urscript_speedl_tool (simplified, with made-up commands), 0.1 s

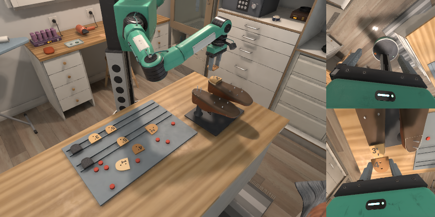R 264 558 984, 0 100 0, -72 -1 -69, 50. L 233 427 1559, 0 100 0, -12 0 -99, 110. Base. Camera 797, 0 65 76, 100 0 0

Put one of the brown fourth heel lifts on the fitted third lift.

right: speedl(in_tool([0.002, -0.005, 0.016, 0.00, 0.00, 0.00]), a=5)
right: rq_move(163)
left: speedl(in_tool([0.000, 0.000, 0.000, 0.00, 0.00, 0.00]), a=5)
left: rq_move(0)
set_base([0.000, 0.000, 0.00])
